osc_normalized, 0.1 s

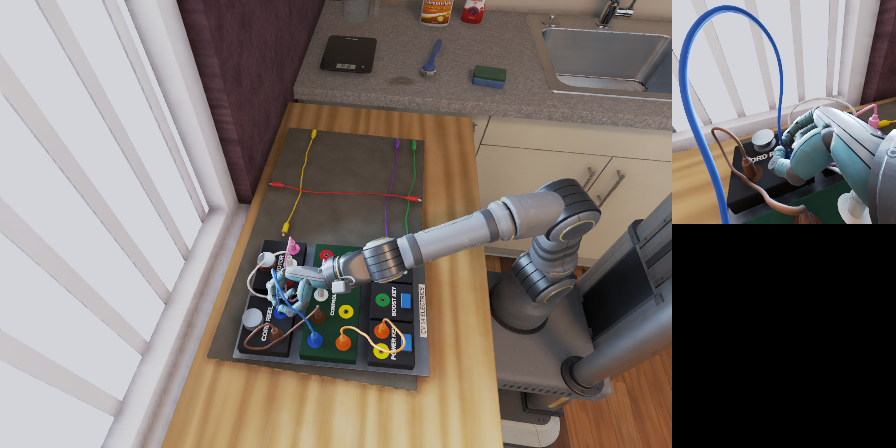R 602 211 966, 48 65 -59, 82 -57 4, 0, tips 16 30 90, 16 46 90, 5 36 58. Base. Camera 448 507 1623, 9 -61 -79, -99 -14 -1

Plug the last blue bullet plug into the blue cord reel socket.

[-0.002, -0.001, 0.007, 0.000, 0.000, 0.000, 0.76, 0.000, 0.000, 0.000, -0.003, 0.011, -0.001, 0.000, -0.001, 0.011, 0.000, 0.000, 0.000]
